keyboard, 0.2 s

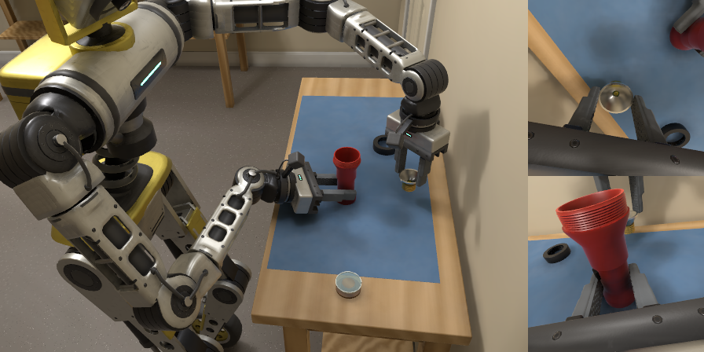R 113 695 749, 95 26 17, 18 0 -98, 34. L 238 656 739, 0 100 0, -58 0 81, 44. Base. Camera 725, -5 65 75, 100 8 0

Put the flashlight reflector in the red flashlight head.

R> x34 L> a14 r43 w1 x10
